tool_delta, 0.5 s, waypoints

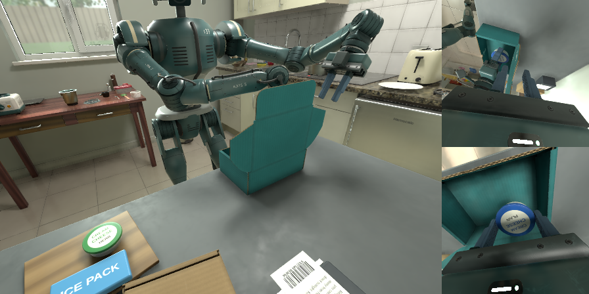R 169 308 585, 7 99 -12, 86 0 51, 74. L 318 161 604, -43 87 -25, 53 2 -85, 32. Base. Camera 1203, -2 47 88, 100 4 0

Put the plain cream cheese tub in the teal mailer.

R509500569500500500496 L500500500500500500500 B500500500
